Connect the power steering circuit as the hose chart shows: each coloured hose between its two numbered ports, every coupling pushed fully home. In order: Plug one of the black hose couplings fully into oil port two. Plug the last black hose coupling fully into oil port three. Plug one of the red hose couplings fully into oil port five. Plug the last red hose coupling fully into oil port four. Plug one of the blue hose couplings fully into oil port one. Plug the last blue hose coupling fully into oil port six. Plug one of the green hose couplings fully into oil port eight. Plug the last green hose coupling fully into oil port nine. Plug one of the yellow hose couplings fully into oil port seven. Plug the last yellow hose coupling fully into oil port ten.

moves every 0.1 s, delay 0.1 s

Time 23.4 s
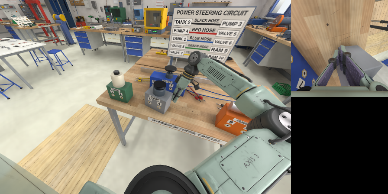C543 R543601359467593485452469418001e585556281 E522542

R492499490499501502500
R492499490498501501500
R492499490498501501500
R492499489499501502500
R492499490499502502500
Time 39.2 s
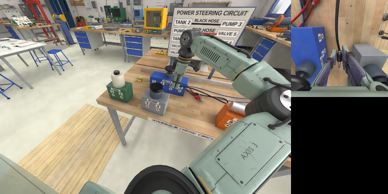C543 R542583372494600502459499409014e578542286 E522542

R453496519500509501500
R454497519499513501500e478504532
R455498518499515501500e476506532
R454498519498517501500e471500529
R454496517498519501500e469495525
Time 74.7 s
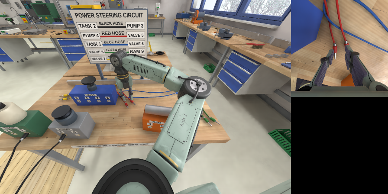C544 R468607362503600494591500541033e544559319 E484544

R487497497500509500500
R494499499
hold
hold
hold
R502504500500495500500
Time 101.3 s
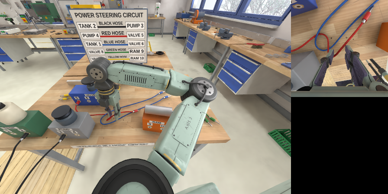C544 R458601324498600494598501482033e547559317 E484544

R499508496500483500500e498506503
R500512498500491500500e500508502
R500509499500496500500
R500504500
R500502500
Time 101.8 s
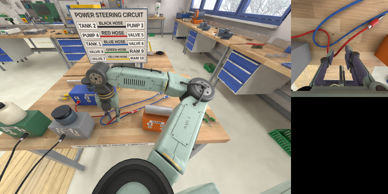C544 R458605323500600493600501505033e547560318 E484544

hold
hold
hold
R500497500500500500515
R500493500500500500520
R500485500
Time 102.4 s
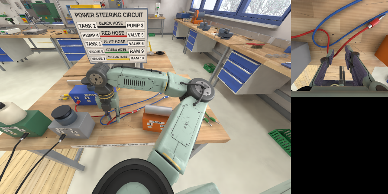C544 R458605323500600493600501505033e547560318 E484544

R500477500e500477494
R500470500e499466490
R500468500e497472492
R500470500e496483496
R500475501e495488498
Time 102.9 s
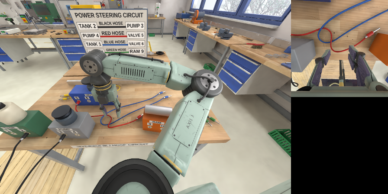C544 R458592323500600493600500505053e546549315 E484544

R500485500e498492498
R500495500
hold
hold
hold
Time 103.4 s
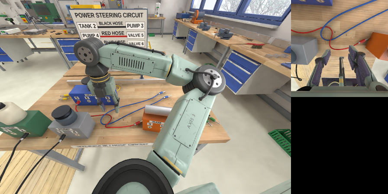C544 R458585323500600493600501505053e545546314 E484544

hold
R501501500500507500503
R503502500500516500494
R505503499499524500500e509491488
R507504499499530500487e512488484
R507504499499534500500
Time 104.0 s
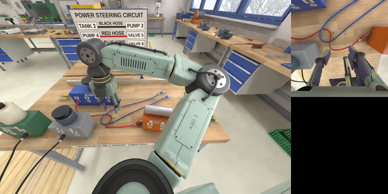C544 R459586323498600493599501484049e547544311 E484544

R507504499500535500496e512501490
R507504500500536500500e512502490
R507504500499537501496e512501489
R507504499499537501500e512506492
R508504499500536500500e511507493
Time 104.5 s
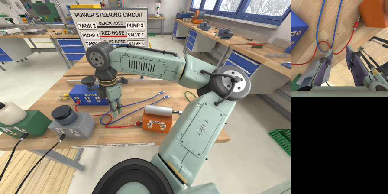C544 R463588322493600495568500427035e554542305 E484544

R508505499500537500500e510501489
R507504500500537501500e510503490
R507504500500537501500e509500489
R507504500499536500503e508501492
R507505499499536500500e507501492
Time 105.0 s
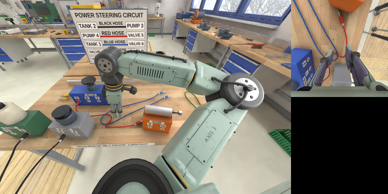C544 R467591322490600500506501400035e559544299 E484544

R507505499500536501500e507504493
R508504500501536501495e507503493
R508504500500536500500e505497492
R508505499500537500500e504500494
R507504499500536500500e503500496
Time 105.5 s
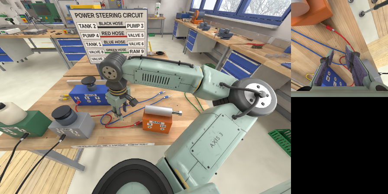C544 R471593322492599507442500419033e563544295 E484544

R508504500500537500500e503502498
R508504500501537500500e502496495
R508505499501537500500e501498497
R508504499501537500500e500498498
R507505499500536501500e500501500
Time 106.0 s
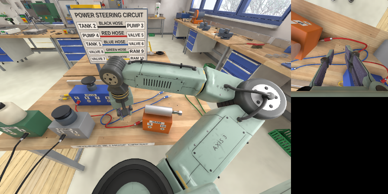C544 R475596322498599512403501474033e564544293 E484544

R507504499500536500500e500500501
R508504499501536500500e498495499
R508504499501537500500e498500502
R508504499500537500500e498498501
R507505500500537500500e498499502
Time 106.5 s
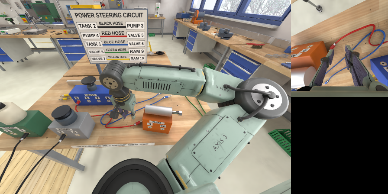C544 R479598321505599512409500540033e564544293 E484544

R507504500501533499500e498501503
R506505499501528499500
R504509499500518500500
R502512499500509500500
R501509500500504500500
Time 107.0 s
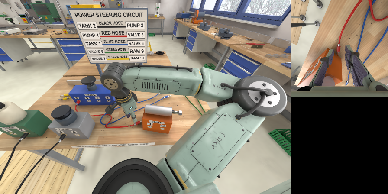C544 R483601321512599508443500582033e563542293 E484544

R500504500
R500501500
R500501500500500500500
R500500500
hold
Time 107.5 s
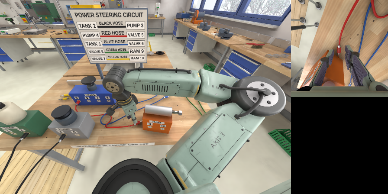C544 R483604321512599507446500584033e563543294 E484544

hold
hold
R504509502500502501500
R507519504499504503500
R506524504499504503500
R504524502
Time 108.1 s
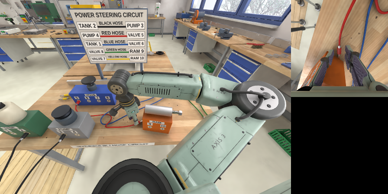C544 R485609322510599506450500586033e565545293 E484544

R502522500
R500518500500500500467
R499510500
R500503500
hold
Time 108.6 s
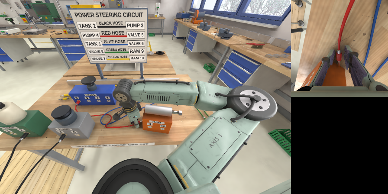C544 R485618322509599506451500587026e566551294 E484544

hold
hold
hold
hold
R499499500
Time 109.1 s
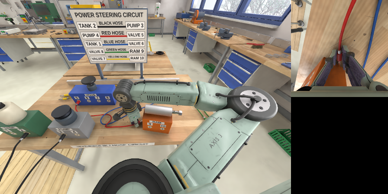C544 R485618322509599506450500587015e567551294 E484544

R496490498
R491479497e493486503
R484471502e487482509
R479469509e481482515
R476473516e477484519
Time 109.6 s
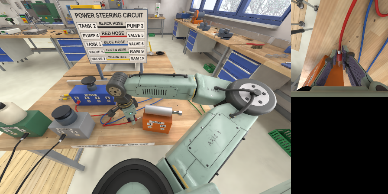C544 R480608322509599506451500587015e563546296 E484544

R474478520
R472485523e473496526
R468491525e471509533
R464494526e466508533
R459494525
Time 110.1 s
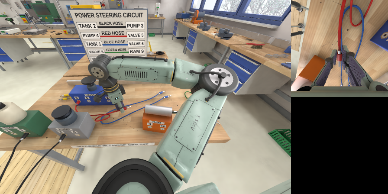C544 R465599334509599505451501587015e549543309 E484544

R455493519
R452493512
R451494507
R450495505
R448494503e452494513
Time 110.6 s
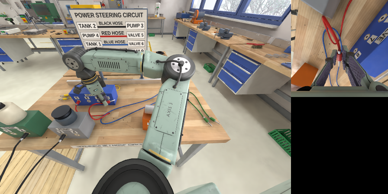C544 R440595342510599505451501587015e525541323 E484544

R448494502e451493509
R449494501
R449494500
R450494499501499501500
R450494498501497501500e453500499
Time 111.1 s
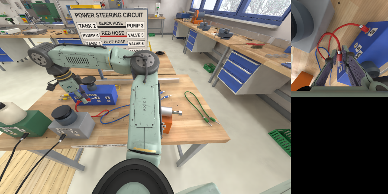C544 R412592343510599505450501587015e498540328 E484544

R456495499501494502500e461500497
R461495497502491503500e468501496
R463495488502487504500e474501496
R464494476502482504500
R470495465503480505500
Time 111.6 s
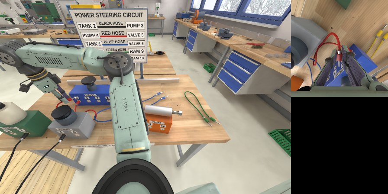C544 R390589339505600508436497577015e477540327 E484544

R476498458502479505500
R481501460501482505500
R486504464500484504500e492513503
R492506461499483504500e495515505
R497507455499481505500
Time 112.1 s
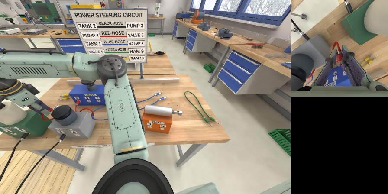C544 R379590319495599512414489550015e471542326 E484544

R503507449499480505500
R507507448498480505500
R510509450498479505500e505508504
R511508451498480504500e502505502
R509506454498485503500
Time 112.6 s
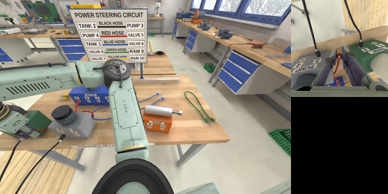C544 R382594293482598509403481516015e473547328 E484544

R510506457498489502500
R519506469498494501500
R531506480
R541506491
R546507496e540506508
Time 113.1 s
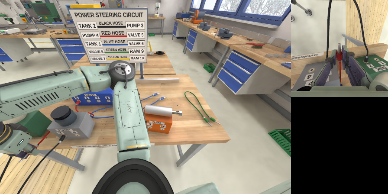C544 R394598279478597506402478503014e476549330 E484544

R544509499
R541511499
R538516501
R535521503
R524521509
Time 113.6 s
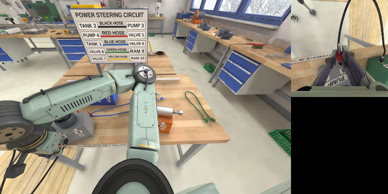C544 R413604281477597504403477502014e496554334 E484544

R513519511
R511515508
R511511505
R510511504
hold
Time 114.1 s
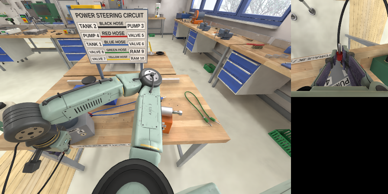C544 R415608284475597504403475502014e502559335 E484544

hold
R505506503
R500502502
R496498500
R492495500
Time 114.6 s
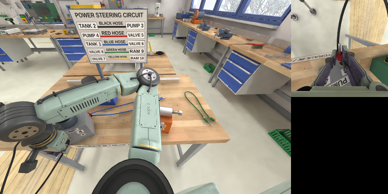C544 R413607283477597504403477502014e500558334 E484544

R488492500e484489497
R482488500500501499500
R473484500500499498500
R468483501500498495500
R465485503501499493500
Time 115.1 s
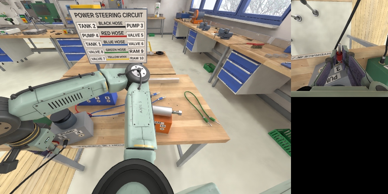C544 R405602282484599503401484501014e489553333 E484544

R463487506501498494500
R461488511501498494500
R467490514501498493500
R473491521501498495500e476493490
R478493529501499497500
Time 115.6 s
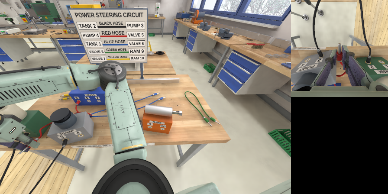C544 R387595286498600503400498498014e469548328 E484544

R483496535
R487498537
R489499539
R490499539e499500500
R494500538
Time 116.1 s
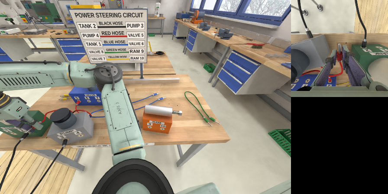C544 R379593305500600503400500497014e465549327 E484544

R499500538
R506501539
R511503538
R514503537
R515503535e514502505
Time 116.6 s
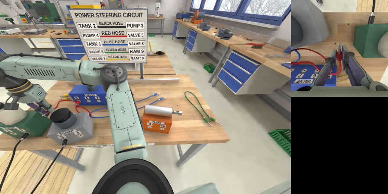C544 R381594326499600503400499497014e469552329 E484544

R513503529e512498503
R510503523e508501503
R506501514e504502502
R503501507e501501501
R501500502501500499500e499498499
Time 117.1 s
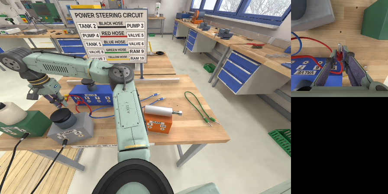C544 R387595338499600503400499497014e475553331 E484544

R500500501
hold
hold
hold
R515500500
R531500501
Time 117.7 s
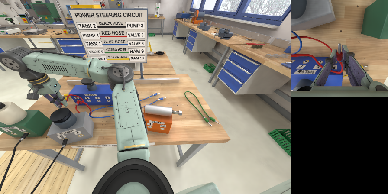C544 R387595338500600504400500497014e475552331 E484544

R541500502499500500500
R544500502e543501504
R546500501e544501502
R547499501499500499500e545501499
R548500501e546502497
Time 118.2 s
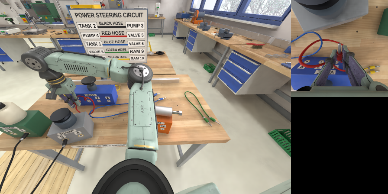C544 R407595339499600504400499497014e496553333 E484544

R547501501e544503495
R545503499498501499500e543500492
R544505496e544491486
R542507494e543491484
R541509493
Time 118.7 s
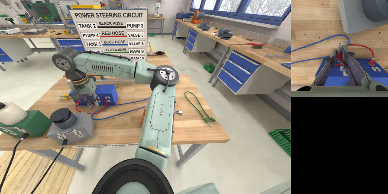C544 R431596338500600502400500497014e520553329 E484544

R540510492499500500500
R539511491
R536511487
R531512483e529508484
R524514479e524505485
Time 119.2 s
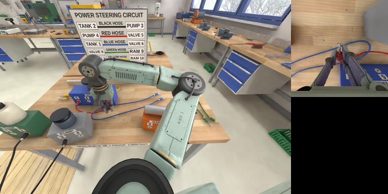C544 R452602333499600502400499496014e541557321 E484544

R516514476
R511515474
R508515475
R505516480
R502518486
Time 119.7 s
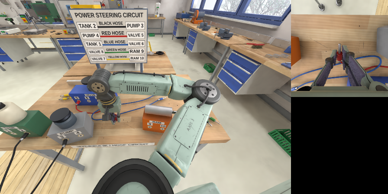C544 R461609321500600502400500497014e550560315 E484544

R501517492
R500515495
R500509497
hold
hold
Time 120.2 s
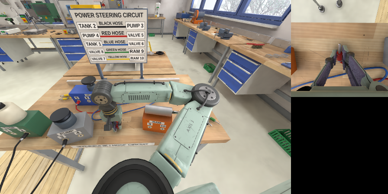C544 R461617316500600502400500497014e551564315 E484544

hold
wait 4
R500500500500500500525
hold
hold
hold
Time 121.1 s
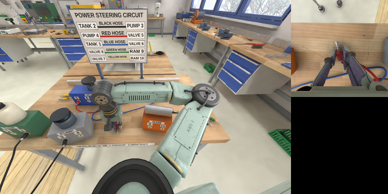C544 R461617316500600502400500496022e552564315 E484544

hold
hold
R500498500
R500487500
R500474500e498484498
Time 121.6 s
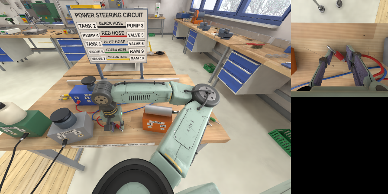C544 R461617316500600502400500497039e552564315 E484544

R500464500
R499460498500500500471
R493462489502499500500
R486464480504499500462
R483473476504498500500
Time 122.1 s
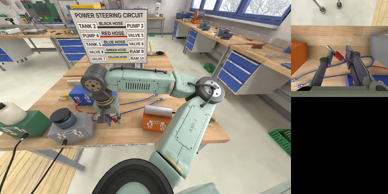C544 R460599314499600503400500496033e549555314 E484544

R482482474504498500500
R480492470505498500500e475472504
R475497465507498500500e466470506
R468499462508497501500e448481518
R462500464508496501500e432492526
